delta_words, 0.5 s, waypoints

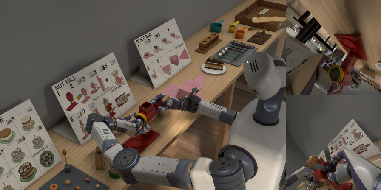R 69 982 1397, -58 0 -81, -77 -33 55, 23, tips 15 27 124, 24 65 125, 6 65 125, -10 40 65, -21 39 59. L -5 981 1294, 59 1 81, -73 -44 53, 54, tips 16 -12 124, 24 -81 125, 6 -81 126, -10 -43 56, -22 -42 51. Base. Camera 1956, 0 55 84, 100 -1 0

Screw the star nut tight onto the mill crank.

R up 1 near 2 tipnear 18 ccw 1 tipright 25 close 17t505536485i497482493m499483493r500500494l501501496 L right 1 down 1 away 1 tipaway 18 tipleft 25 close 15t501468493i499516498m500517496r500500500l501500501 B500500500
